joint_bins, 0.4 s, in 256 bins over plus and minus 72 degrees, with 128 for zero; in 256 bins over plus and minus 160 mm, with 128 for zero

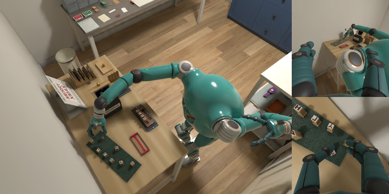R joints 113 39 -69 49 -85 64 -124, 750 -47 72, 39 39 -84, 88 -43 21, 28, tips 0 -23 145, 12 22 146, -12 22 147. L joints -44 -4 133 129 5 92 -126, 0 302 311, 94 -32 -9, -32 -95 -2, 126, tips 0 75 145, 12 -74 147, -12 -74 147. Torso joints 403. Base. Camera 586 529 1245, -16 -53 -84, -94 33 -3

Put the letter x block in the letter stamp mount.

131 111 128 93 128 124 123 56 128 128 128 128 128 128 128 128 128 128 128 128 128 128 128 128 255 128 128 128 128 128 128 128 128 128 128 128 128 128
